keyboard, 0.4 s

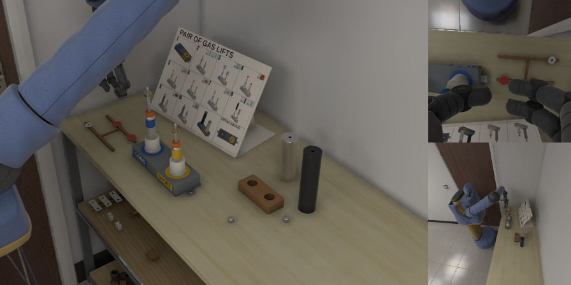R -302 909 1582, -1 100 -1, -59 0 81, 19, tips 0 -22 158, 15 20 160, -15 20 160. Base. Camera 1114, 0 57 82, 100 0 0

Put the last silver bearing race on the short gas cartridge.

> a51 f63 w45
